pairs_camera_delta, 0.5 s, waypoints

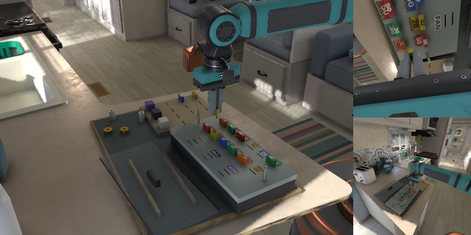R 102 -24 1002, 2 85 52, -90 25 -37, 7. Camera 608, -3 -86 -51

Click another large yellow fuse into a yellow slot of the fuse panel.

position x=+75 y=+50 z=-91 rotation rx=-0.6 ry=-1.0 rz=-1.0 grip=-7
